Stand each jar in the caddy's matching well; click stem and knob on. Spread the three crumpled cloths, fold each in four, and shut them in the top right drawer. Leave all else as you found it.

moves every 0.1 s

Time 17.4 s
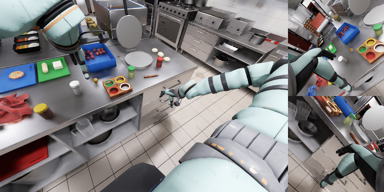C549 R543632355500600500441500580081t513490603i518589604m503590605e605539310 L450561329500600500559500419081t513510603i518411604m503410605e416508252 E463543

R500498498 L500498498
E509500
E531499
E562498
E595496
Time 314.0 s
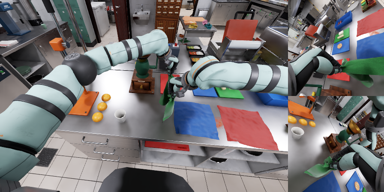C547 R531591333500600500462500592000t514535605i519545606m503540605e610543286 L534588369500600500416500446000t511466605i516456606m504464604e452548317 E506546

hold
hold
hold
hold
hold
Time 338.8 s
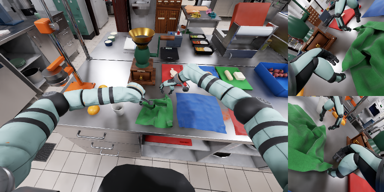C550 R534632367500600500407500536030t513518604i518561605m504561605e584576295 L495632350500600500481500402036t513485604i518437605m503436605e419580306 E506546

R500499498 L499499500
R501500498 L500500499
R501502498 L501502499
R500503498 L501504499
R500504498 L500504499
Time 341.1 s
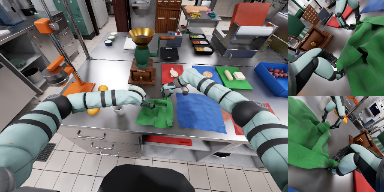C550 R534638366500600500407500536015t513525604i518553605m504551605e583579294 L496638351500600499481499402019t513478604i518446605m503445605e421583305 E506546

Rt500504500i500495500m500495500 Lt500496500i500505500m500505500
Rt500504500i500495500m500495500 Lt500496500i500505500m500505500
Rt500504500i500495500m500495500 Lt500496500i500505500m500505500
Rt500504500i500495500m500495500 Lt500496500i500505500m500505500
Rt500504500i500494500m500495500 Lt500496500i500506500m500505500
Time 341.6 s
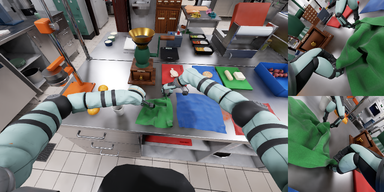C550 R534638366500600500407500536002t513530605i518545606m504544606e583579294 L496638351500600499481499402006t513472604i518453606m503453605e421583305 E506546

Rt500505500i500494499m500494500 Lt500496500i500506499m500505500
Rt500506499i500494498m500494499 Lt499496500i500506498m500505500
Rt500505499i500498499m500497498 Lt499495500i500505498m500505500
Rt500511497i499494498m500495497 Lt500494500m500506500
Rt501516494i498491496m501493496 Lt500493499
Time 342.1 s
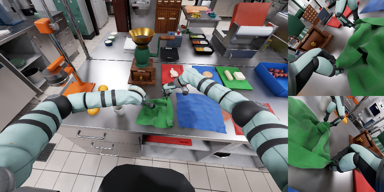C550 R534638366500600500407500536000t513530605i518543605m503542607e583579294 L496638351500600499481499402000t512470605i518458605m503458606e421583305 E506546

Rt501519493i498488495m501492496 Lt500497499
Li499504499
Lt500490497i499502499m501504497
Lt501484495i499505498m501505497
Lt502479493i498509496m501507496
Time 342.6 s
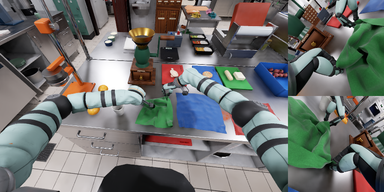C550 R534638366500600500407500536000t512531605i516542605m504542606e583579294 L496638351500600499481499402000t513470606i518459605m503461606e421583305 E506546

Lt502478492
Li499509496
hold
hold
hold
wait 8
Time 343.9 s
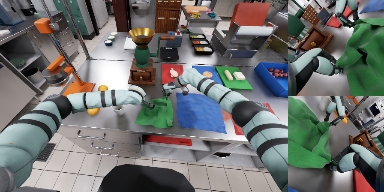C550 R534638366500600500407500536000t512531605i516542605m504542606e583579294 L496638351500600499481499402000t512468605i518457606m503462605e421583305 E506546

R500495498500501500500 L499495499t502479492
R501491498500502500500t502520492i500488495 L498491500i499512495
R502484497500505500500 L497484500
R502478496500507500500 L496478500501499499500t502479492
R503473496500509501500t501521492m500491496 L495472502t502479492e494484505
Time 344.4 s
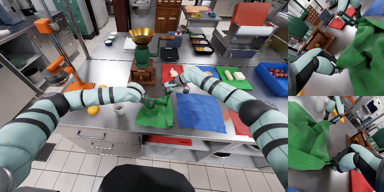C550 R535634365501600500409500541000t513530605i519541605m504542607e588576293 L495633351500600500481500402000t513466605i521459605m502462606e419580305 E506546

R503470496500510501500 L494469503500500500500
R503469497500511500500 L494468505500501500500
R503469498500512500500m500491495 L494469507
R502469500500512500500 L493470509500501501500
R501469500499512500500e506477502 L494470510500502500500
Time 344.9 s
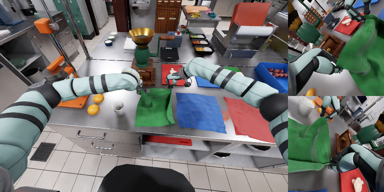C550 R537616365500600501420500560000t513530605i520541605m504542607e597566292 L491616355500600500481500402000t513465605i522459605m502462606e415570308 E506546

R502469501499512500500e505477502 L494469510500502500500
R502470501500512500500e504479501 L494469510
R502470500500512500500 L493470510500501500500
R502469500500512500500 L493470510500502500500
R502470501500512500500 L494470510
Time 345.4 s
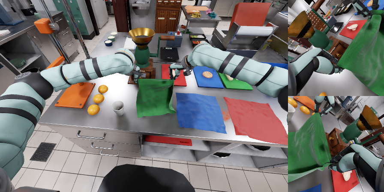C550 R538600366500600500436500577000t513530605i520541605m504542607e600553292 L488600361501600500477500403000t513465605i522459605m502462606e413561309 E506546

R502469501500513500500 L494469510500501500500
R502469501500513500500 L495469510500502500500
R502469501500512500500 L496469510
R501469501500512500500 L497469510501502500500
R502468501500512500500 L498469510501502500500
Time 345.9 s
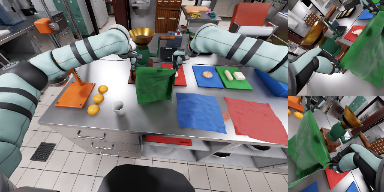C550 R539584367500600500457500590000t513530605i520541605m504542607e600542292 L486584367501600500474500403000t513465605i522459605m502462606e414552310 E506546

R502468502500511500500 L498469509500502500500
R501469502500511499500 L499469509500502500500
R501472502500510499500 L499472508501502500500
R501476501500509500500 L499476506
R501483500500506500500 L500483504500501500500
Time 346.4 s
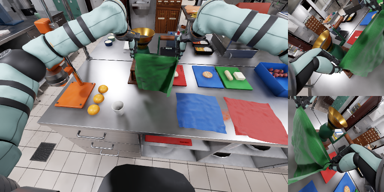C550 R539570368500600500474500596000t513530605i520540605m504542607e596533292 L486570372501600500471501404000t513465605i522459605m502462606e417545312 E506546

R501490500500503500500 L500489503
R501495500 L499494501
R501498499500501499500
hold
hold
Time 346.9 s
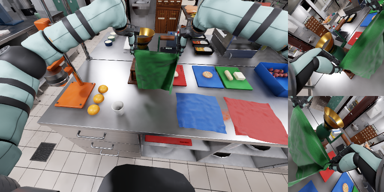C550 R539566369500600500479500598000t512530605i520540605m504543607e595531292 L486566373501600500470500405000t513465605i522459605m502462606e418543312 E506546

R501500498500499500500
hold
hold
hold
hold
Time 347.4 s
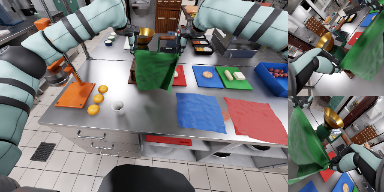C550 R539566369499600500479500598000t512530605i520540605m504543607e596531292 L486566373501600500470500405000t513465605i522459605m502462606e418543312 E506546

hold
hold
hold
hold
hold
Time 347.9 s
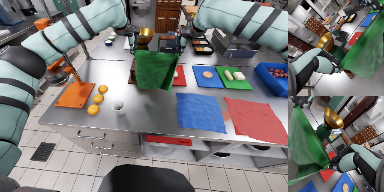C550 R539566369499600500479500598000t512530605i520540605m504543607e596531292 L486566373501600500470500405000t513465605i522459605m502462606e418543312 E506546

hold
hold
hold
hold
hold
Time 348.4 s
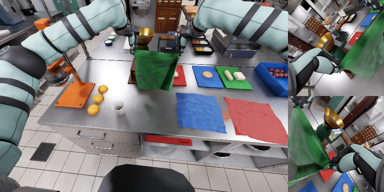C550 R539566369499600500479500598000t512530605i520540605m504543607e596531292 L486566373501600500470500405000t513465605i522459605m502462606e418543312 E506546

hold
hold
hold
hold
hold
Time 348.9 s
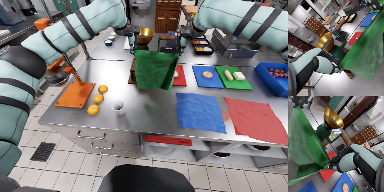C550 R539566369499600500479500598000t512530605i520540605m504543607e596531292 L486566373501600500470500405000t513465605i522459605m502462606e418543312 E506546

hold
hold
hold
R500500497 L499500497
R500500494500498499500 L499500494500501500500
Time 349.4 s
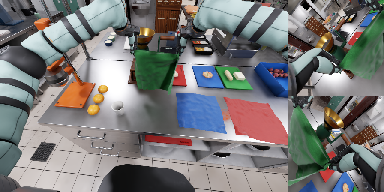C550 R539566369499600500479500598000t512530605i520540605m504543607e596531292 L486566373501600500470500405000t513465605i522459605m502462606e418543312 E506546

R500500489500497499500 L498501489
R499501485500495500500 L497501485500501500500
R499502480500494500500 L497501480500502501500
R499502476500493500500 L497502476500503501500
R498502472500491500500 L497502473500503500500
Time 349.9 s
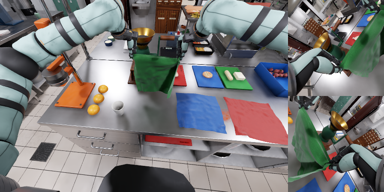C550 R539567362500600500472500596000t512530605i520540605m504543607e601531288 L485567366500600500467500406000t513465605i522459605m502462606e413543310 E506546

R497502470499490500500 L497502471500503500500
R497502469499490500500 L496502469500503500500
R497502469499491500500 L496503469499503500500
R496502470500491500500 L497503470499503500500
R496503470500490500500 L497502470499504500500
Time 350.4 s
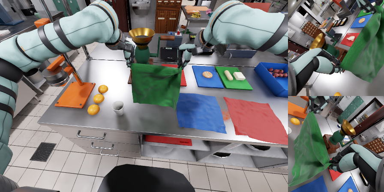C550 R537568346500600500456499590000t512530605i520540605m504542607e609531282 L484568351500600501462501408000t513465605i522459605m502462605e405542306 E506546

R497503469499490499500 L496502469499504500500
R497502469499490499500 L497503469500503500500
R497502469499490500500e509498489 L497503470500503501500
R496503469499490500500 L497502470499504501500
R497502469499490500500 L497502469499504500500
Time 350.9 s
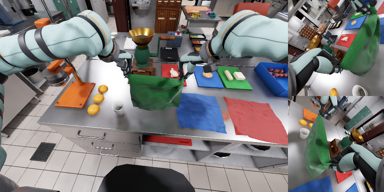C550 R535570329500600500440500580000t512530605i520540605m504542607e615531276 L482570334500600501455501411000t513464605i522459605m503463605e399540302 E506546

R497502470499491500500 L497502469499503500500
R497502471499491500500 L496502472499503500500
R497502474500491500500 L497502474500503500500
R497501478500493500500 L498501478500502500500
R497501482499495500500 L498501483499502500500
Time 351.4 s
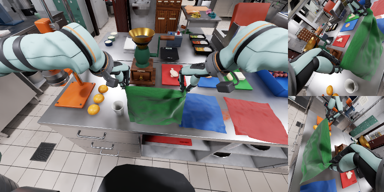C550 R534571315500600501429500570000t512530605i520540605m504542607e619531271 L481571320500600501450501413000t514464605i522459605m503463605e395538299 E506546

R498500488499496500500 L499500489
R499500493 L499499493
R500499497500499500500
R500499498
hold
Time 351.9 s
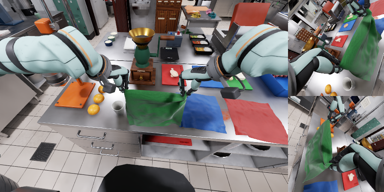C550 R533572312500600500426500568000t512530605i520540605m504542607e619531270 L480572317500600500449500414000t514464605i522459605m503464604e394537299 E506546

hold
hold
hold
hold
hold
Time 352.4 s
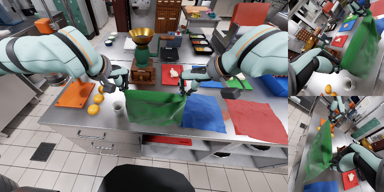C550 R533572312500600500426500568000t512530605i520540605m504542607e619531270 L481572317500600500449500414000t512461604i523458605m503465604e394537299 E506546

hold
hold
hold
hold
hold
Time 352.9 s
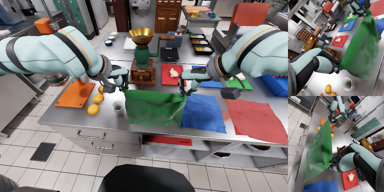C550 R533572312500600500426500567000t512530605i520540605m504542607e619531270 L481572317500600500449500414000t512461604i523458605m503465604e394537299 E506546

hold
hold
R500499499 L500499499
R500501499 L500502499
R500505500 L499505499
R499511501 L499511500
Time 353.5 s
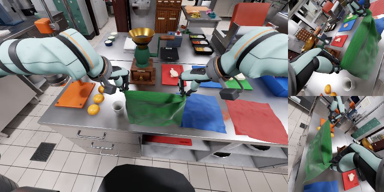C550 R533573312500600500426500567000t512530605i520540605m504542607e619531270 L481573317500600500449500414000t512461604i523458605m503465604e394538299 E506546

R499516502 L499516502500501500500e500519502
R499520505 L500520505e499521502
R499522508 L500522508e499520501
R501521512 L500521512e500521501
R502520515500499500500 L501520515500501500500
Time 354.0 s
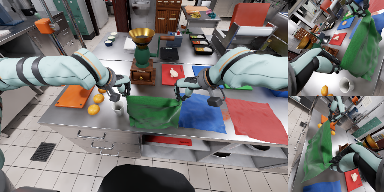C550 R533583316500600500426500567000t512530605i520540605m504542607e619539274 L481583320500600500448500414000t512461604i523458605m503465604e394548299 E506546

R501518517 L501518517
R501517518500499500500 L501517518501501500500
R501517517501499500500 L501518518501501500500
R502518517501499500500 L501518517
R502517517 L501517517500501500500
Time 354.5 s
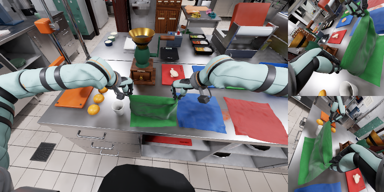C550 R534595327500600500425500566000t512530605i520540605m504542607e616547277 L481595331500600500447500415000t512461604i523458605m503465604e395558300 E506546

R501517517500499500500 L501517517
R501517517 L501517517501501500500
R502518517501499500500 L501517518
R502517518501499500500 L501517518501501499500
R501517518 L501518517
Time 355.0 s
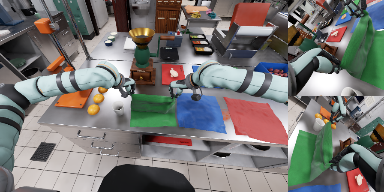C550 R534604336500600499423500564000t512530605i520540605m504542607e613554281 L482605341499600500445500416000t512461604i523458605m503465604e398566300 E506546

R501517517501499500500 L501517517500501500500
R501517517 L502517517500501500500
R502517517500499500500 L502517518501501500500
R502517518 L501517518501501500500
R501518517501499500500 L501517517
